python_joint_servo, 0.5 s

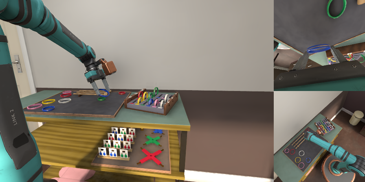R joints 15 -6 117 -25 80 118, 497 -214 94, -27 -36 -90, 81 -59 -1, 73. Camera -341 -292 314, 95 -13 -27, -14 -99 -3
arm.servo_j([0.265, -0.100, 2.050, -0.433, 1.391, 2.054])
arm.gripper.move(0.073)

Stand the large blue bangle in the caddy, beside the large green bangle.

arm.servo_j([0.606, -0.018, 1.879, -0.173, 1.288, 1.639])
arm.gripper.move(0.071)
